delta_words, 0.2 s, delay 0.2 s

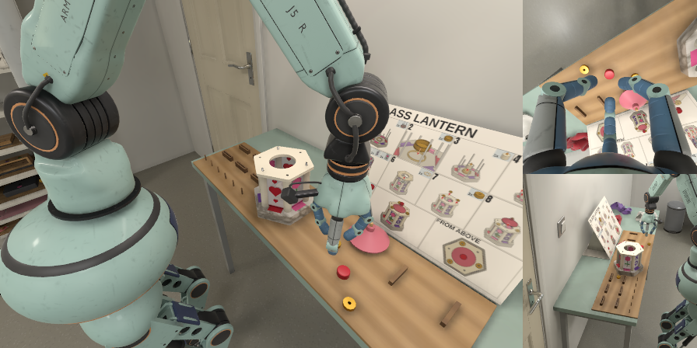R 113 373 309, -1 100 0, 40 0 92, 34, tips 0 -29 146, 20 11 146, -20 12 146. Base. Camera 513, -4 58 81, 100 7 0

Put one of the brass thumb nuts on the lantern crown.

R right 15 down 38 near 47 tipaway 0 open 3t500503501i503502501m498502501
